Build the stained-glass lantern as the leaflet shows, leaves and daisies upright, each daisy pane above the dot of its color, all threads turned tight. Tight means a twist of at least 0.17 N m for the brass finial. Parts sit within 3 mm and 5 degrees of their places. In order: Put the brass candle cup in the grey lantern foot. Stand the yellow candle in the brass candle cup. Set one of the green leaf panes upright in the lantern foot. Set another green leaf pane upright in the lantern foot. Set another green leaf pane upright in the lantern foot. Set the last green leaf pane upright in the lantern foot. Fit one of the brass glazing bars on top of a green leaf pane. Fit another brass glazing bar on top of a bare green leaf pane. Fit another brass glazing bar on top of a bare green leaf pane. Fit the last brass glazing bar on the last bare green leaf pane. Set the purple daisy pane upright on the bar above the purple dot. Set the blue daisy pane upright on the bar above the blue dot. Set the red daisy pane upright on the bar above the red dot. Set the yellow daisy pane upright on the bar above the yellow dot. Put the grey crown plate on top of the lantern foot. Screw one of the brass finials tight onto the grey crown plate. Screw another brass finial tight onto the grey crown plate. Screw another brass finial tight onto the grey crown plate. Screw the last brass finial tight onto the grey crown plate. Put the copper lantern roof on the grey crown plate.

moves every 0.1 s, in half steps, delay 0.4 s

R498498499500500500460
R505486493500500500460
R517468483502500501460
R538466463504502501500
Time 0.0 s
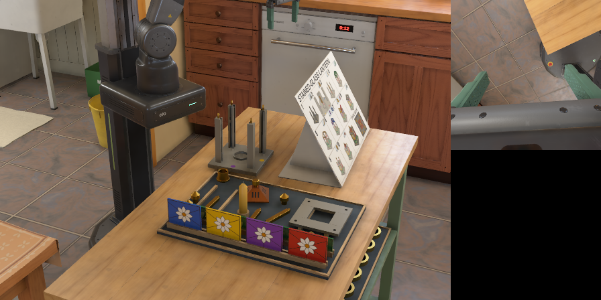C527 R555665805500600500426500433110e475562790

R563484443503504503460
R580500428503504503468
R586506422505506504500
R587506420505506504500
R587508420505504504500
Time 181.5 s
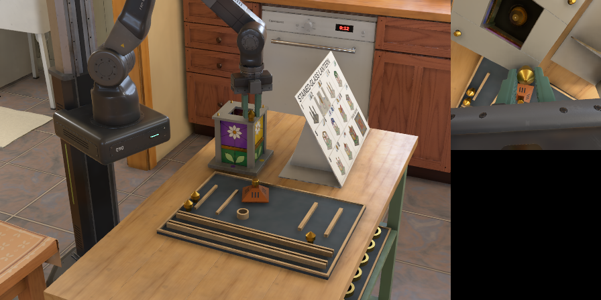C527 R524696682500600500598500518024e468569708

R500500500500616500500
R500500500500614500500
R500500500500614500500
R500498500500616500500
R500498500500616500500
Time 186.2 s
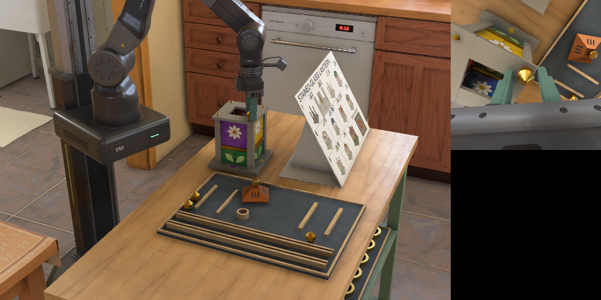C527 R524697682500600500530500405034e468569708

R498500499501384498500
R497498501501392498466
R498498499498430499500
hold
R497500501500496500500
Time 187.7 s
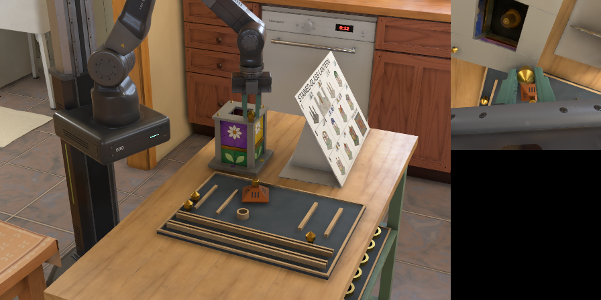C527 R524697682500600500600500490024e468569708

R500498500500614500500
R500498500500614500500
R500498500500614500500
R500498500500616500500
R500498500500616500500
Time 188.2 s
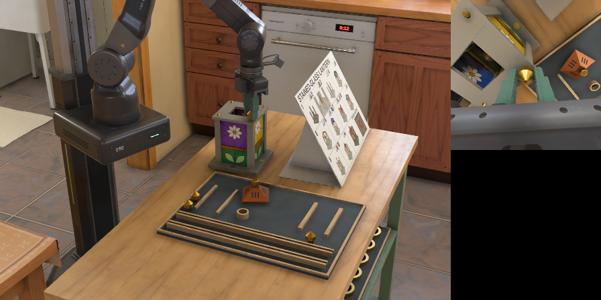C527 R523697682500600500539500408024e468569708

R500498500500614500500
R499498497498614499500
R499498497498614499500
R499498497500616500500
R499498497500616500500
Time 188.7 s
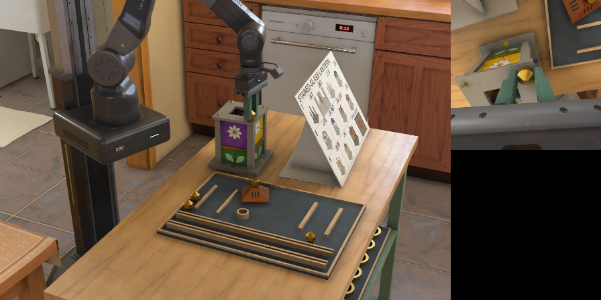C527 R523697682500600500439500421024e468569708

R499498497500614500500
R499498497500614500500
R498498499500616500500
R498498499500616500500
R498498499500608500500
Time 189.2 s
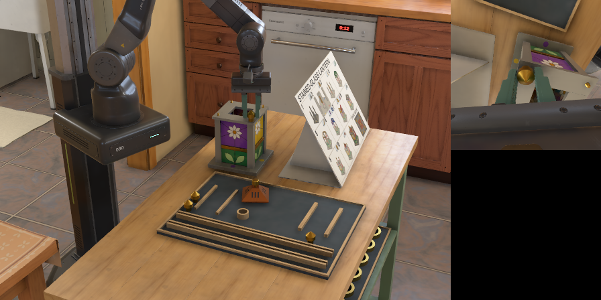C527 R524697682500600500401500516024e468569708

R498498499500570500500
hold
R498498499500506500500
hold
R498498499500502500513
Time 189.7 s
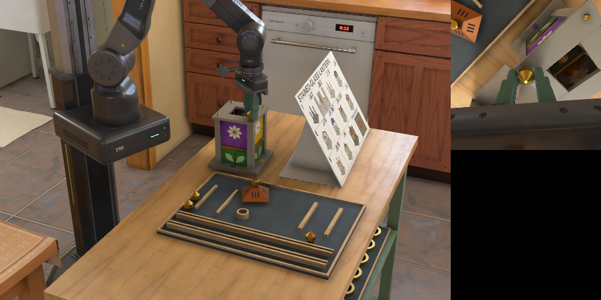C527 R524697682500600500459500591025e468569708

hold
hold
hold
R498496499
R498474499500498500500
R496450499500496500500
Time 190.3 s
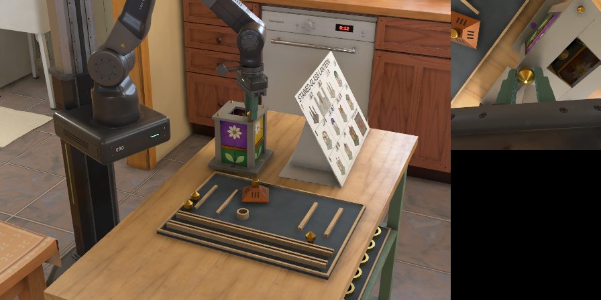C527 R524697682500600500464500593024e468569708

R488452491500482500500
R480472479500464500503
R475494466500440500500
R467512459500422500500
R461522452500412500500
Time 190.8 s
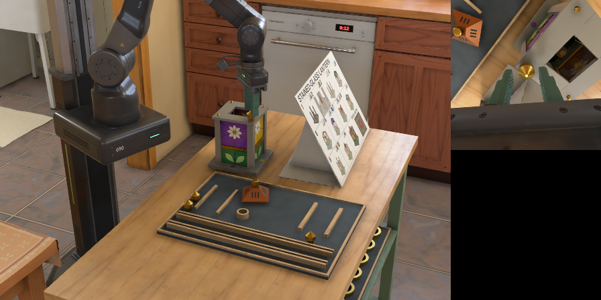C527 R524691682500600500463500593037e464567708

R458524447500406500500
R457526446500402500500
R458526447500402500500
R458524449498402499500
R458524449498402499500
